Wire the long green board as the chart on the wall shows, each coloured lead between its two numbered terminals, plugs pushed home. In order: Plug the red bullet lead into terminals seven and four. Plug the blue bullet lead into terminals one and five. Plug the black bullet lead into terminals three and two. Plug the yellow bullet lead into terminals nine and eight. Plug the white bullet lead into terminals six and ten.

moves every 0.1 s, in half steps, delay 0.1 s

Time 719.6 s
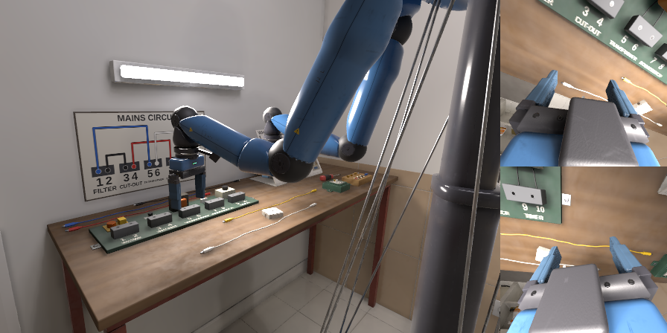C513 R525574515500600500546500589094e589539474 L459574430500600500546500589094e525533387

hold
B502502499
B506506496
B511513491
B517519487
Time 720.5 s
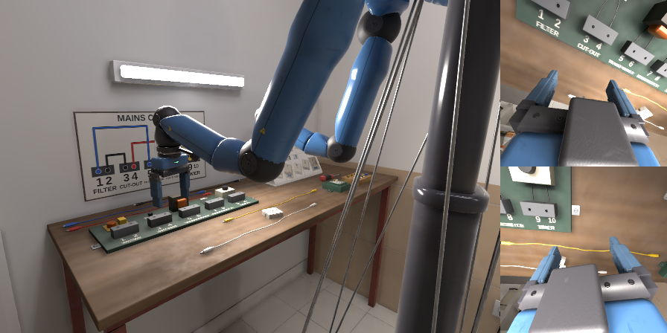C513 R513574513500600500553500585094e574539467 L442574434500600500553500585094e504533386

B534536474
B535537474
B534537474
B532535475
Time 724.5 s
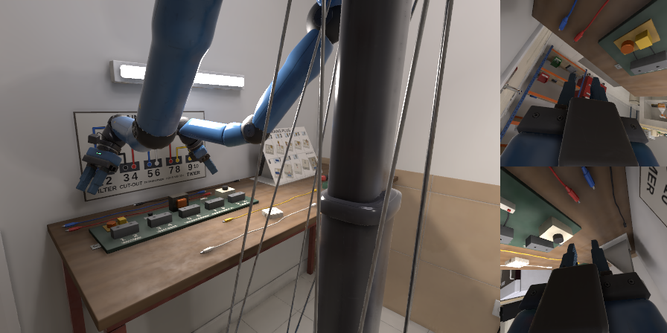C513 R464573527548580535462483591030e506523469 L378569440468579447593515466030e446519408

R484482500500474478500 L477486494480530500500
R484482500500474478500 L475488495482530500500
R484482500500474480500 L475490497482530500500
R486482500500474480500 L475492497480530500500
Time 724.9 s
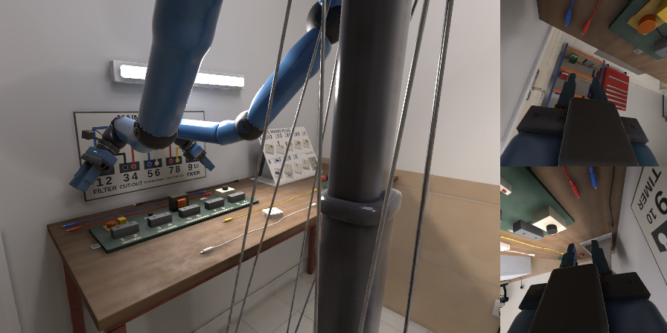C513 R460569527553572545442492581030e502520467 L372567439456571445582508444030e447520408

R486482500500476480500 L475492497482528500500
R488486499500482484500 L480494498486522502500
R490490499501486488500 L486496500490516501500
L494498499494508501500
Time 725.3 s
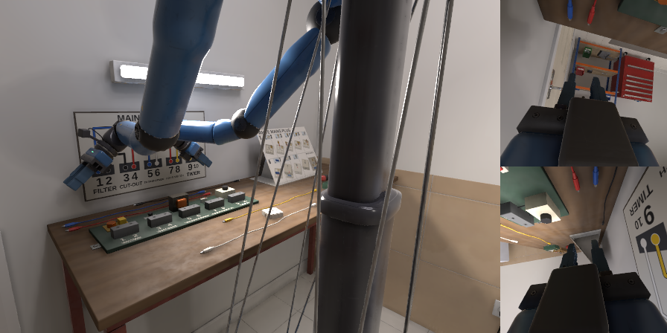C513 R458566527554565553430500572030e499519466 L368566439446565446571500430030e448521408

L498498500
hold
hold
hold
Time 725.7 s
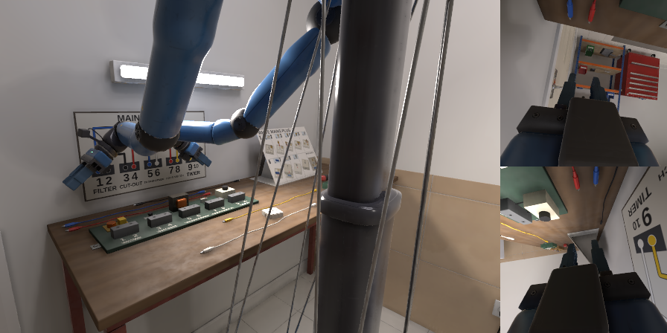C513 R457566527554565554430500571030e499519466 L368565439446564446571500429030e448521408

R500506500e500508500 L500508498e500510498
R500522500e500524500 L500522498e500524498
R500538500e500536500 L500538500e500538500
R500548500e500542500 L500548500e500542500
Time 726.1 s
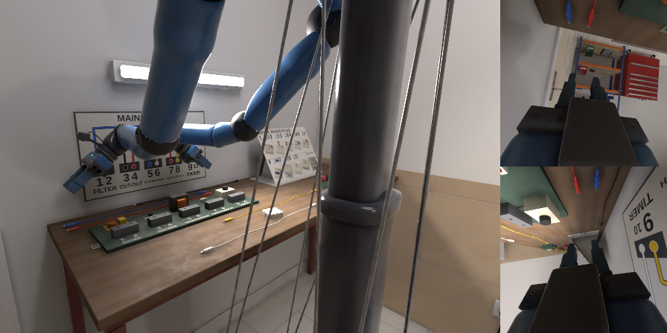C513 R457571527554565554430500571030e499524466 L368570439446564446571500429030e448525408

R500552500e498540500 L500552500e500542500
R500544500e500540500 L500544500e500540500
R500538500e500540500 L500538500e500540500
R500538498e500540500 L500538500e500542500
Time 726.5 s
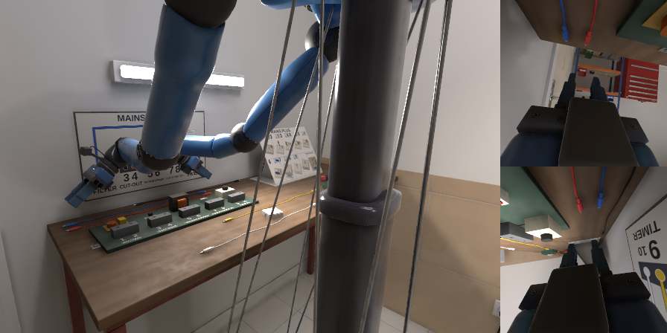C513 R457580527554565554430500571030e499531466 L367580439446564446571500429030e448532408

R500540498e500542500 L500540500e502542500
R500540500e502542500 L500540500e502542500
R500532500e502542500 L500532500e502542498
R500520500e502534500 L502520500e502534498
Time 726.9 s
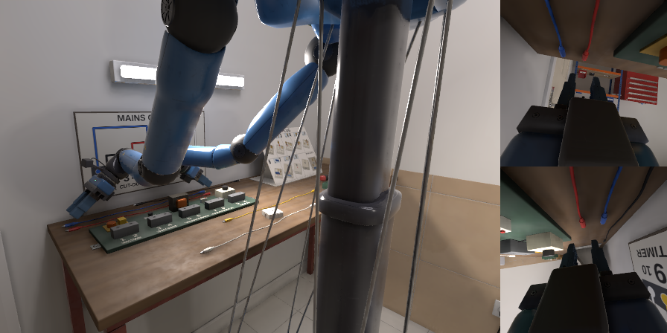C513 R457590527554565554430500571030e499542466 L367590439446564446571500429030e448544408

R502506500 L502506500
hold
hold
hold
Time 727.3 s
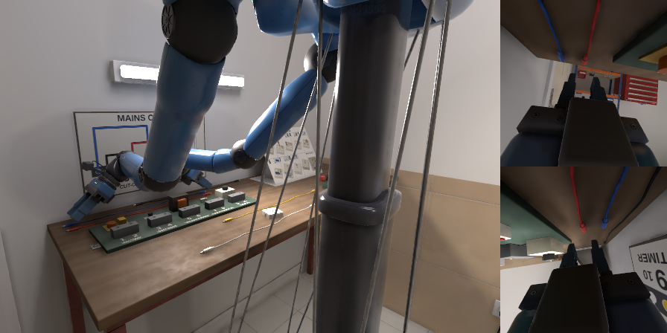C513 R457590527554565554430500571030e499544466 L368590439446564446571500429030e448546408

hold
R496514504 L496516502500502500500
R495528507 L494528505
R496530504 L496530504
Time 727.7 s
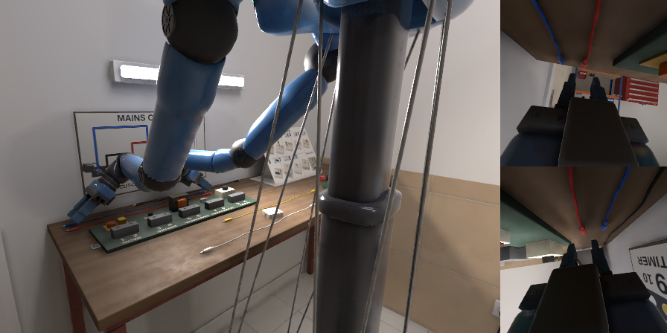C513 R457593528554564554430500571030e499544466 L367593439445564446570500429030e448546408

R498526502 L498526502
R500522502 L500522500
R502518500 L502516500
L500510500
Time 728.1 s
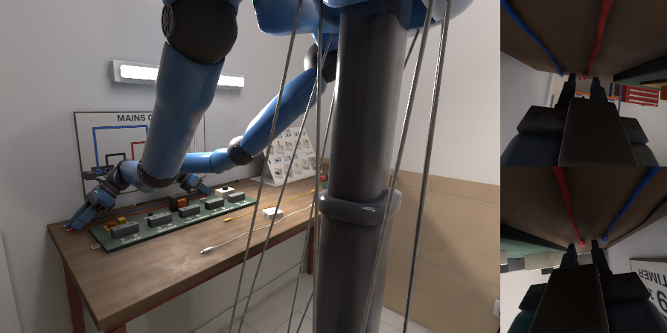C513 R457599528555564554430500571030e496541467 L367599440445564446570500429030e447544409

R500502500
hold
L500502500
hold
R500502500500500500470 L500502500500500498470
hold
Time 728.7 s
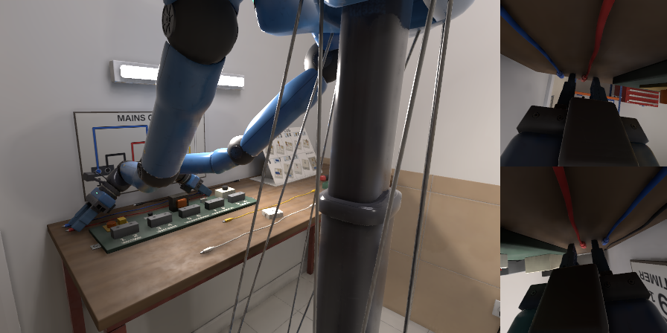C513 R457599528554564554430500571030e496541467 L367599440445564446570500429030e447544410

hold
hold
hold
hold
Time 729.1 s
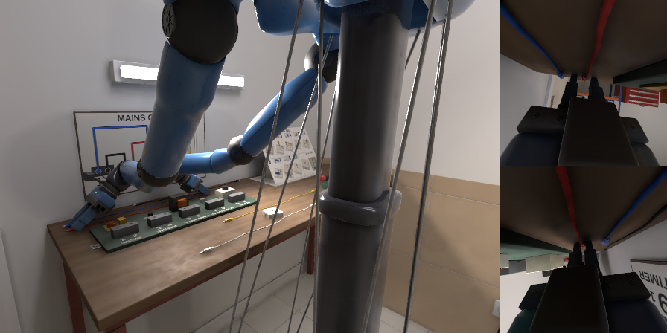C513 R457599528555564554430500571009e496541467 L367599440445564446570500429011e447544410

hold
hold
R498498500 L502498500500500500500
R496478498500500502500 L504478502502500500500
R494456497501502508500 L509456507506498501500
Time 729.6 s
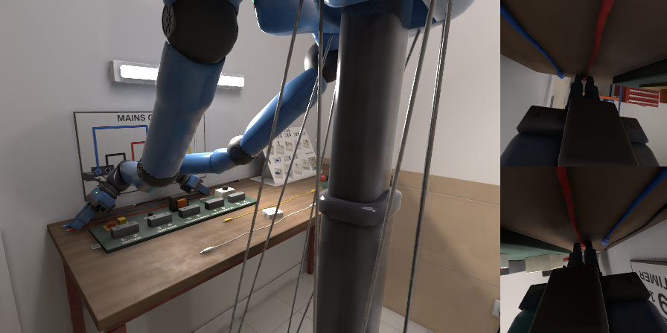C513 R456598528554565554430500571009e497542467 L367598440446565446570500429009e447545409

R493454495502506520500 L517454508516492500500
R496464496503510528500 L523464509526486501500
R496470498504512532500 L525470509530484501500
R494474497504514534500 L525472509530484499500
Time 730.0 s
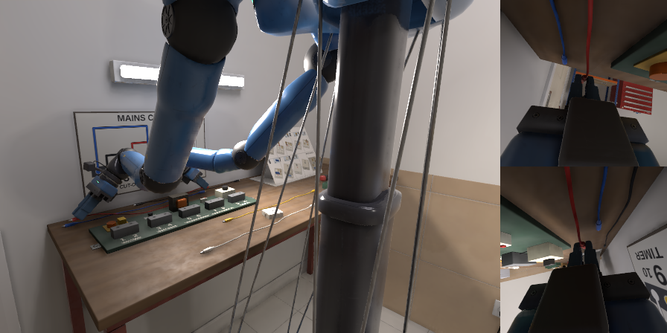C513 R455590527547571552434490574009e501546466 L370590442448571452574509433010e449547406

R493476493502514534500 L525474511530484499500
R495476491500514534500 L527476511532484498500
R498476486500514534500 L531476511532484498500
R500476484500514534500 L533478508532484496500
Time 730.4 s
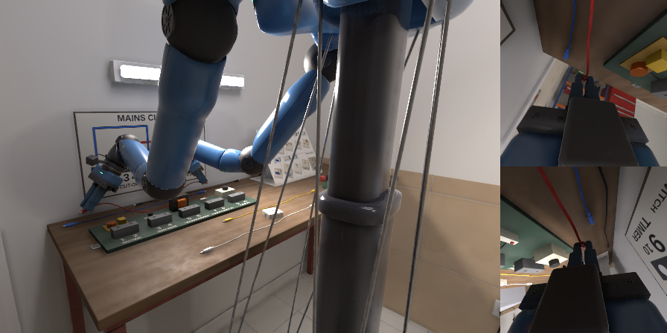C513 R453584526530582549449471581009e508551464 L377584444454582466582525449009e453551402

R502480482498514534500 L535478510532484496500
R504482477498516532500 L535480510532482496500
R505484475498516532500 L537482510532482496500
R505484473496516533500 L539486508532482496500
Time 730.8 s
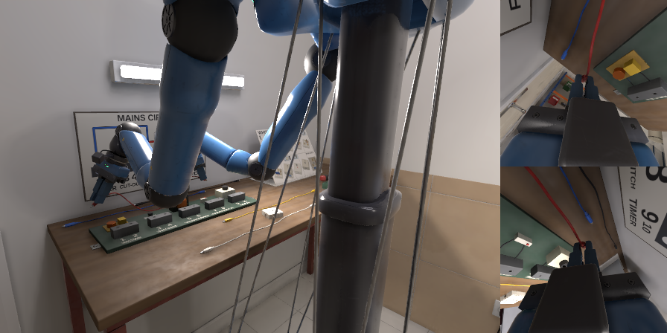C513 R454580522515588545465462586009e513554463 L384579447459589480588533465009e455553399

R507486471496516533500 L541486509532482496500
R509488469495518531500 L543486507532482494500
R510490467493518531500 L545488507532482494500
R510492465493518531500 L545492507532482494500
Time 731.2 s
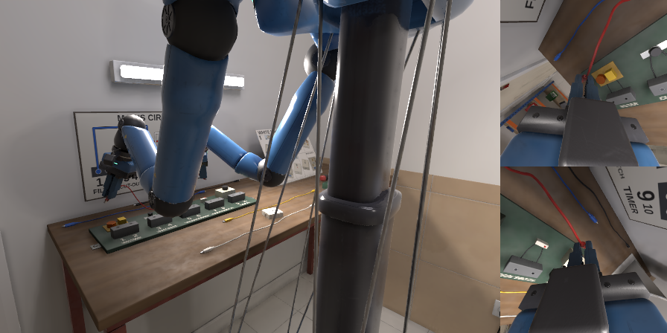C513 R455576515498591542487458590009e521558460 L393576449463593497592537486009e459557394

R510494465493518531500 L547494507532482494500
R512494462493518531500 L547494505532482494500
R514496460493518531500 L549496503532482494500
R513498458493520531500 L553498502532482494500
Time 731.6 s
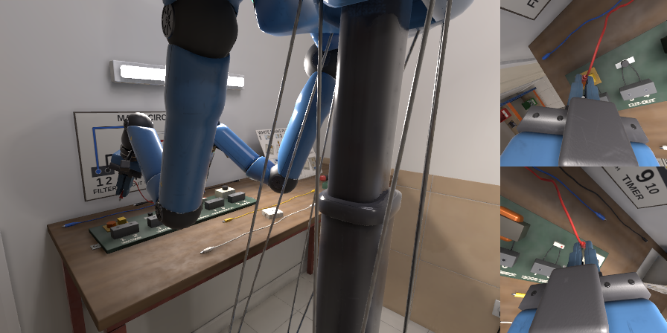C513 R458575507482591538510463592009e531562455 L403574450465593515594534508009e465561386

R515502456491520531500 L553500502531482492500
R517504456491520529500 L552502500531482492500
R519504456491520529500 L554504500529482493500
R519506454491520529500 L556508500529480493500
